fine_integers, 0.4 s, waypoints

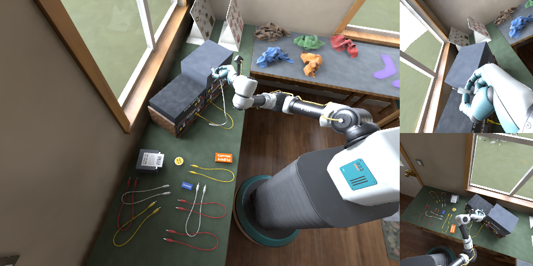R 435 -598 420, 75 -53 -41, -63 -75 -20, 1, tips 17 35 106, 18 57 108, 7 45 63, -10 43 56, -22 42 51. Base. Camera 658 54 1054, -13 -46 -88, -98 20 3
43483,-59791,41974,22592,-9960,15712,70,1676,3505,10599,1840,5673,10821,660,4477,6311,-1023,4263,5606,-2200,4182,5101,0,0,0

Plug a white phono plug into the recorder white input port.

44441,-58870,50453,21971,-9004,17333,0,1780,4051,10350,1936,5086,10488,661,4480,6369,-992,4260,5590,-2095,4015,5172,74,-30,0
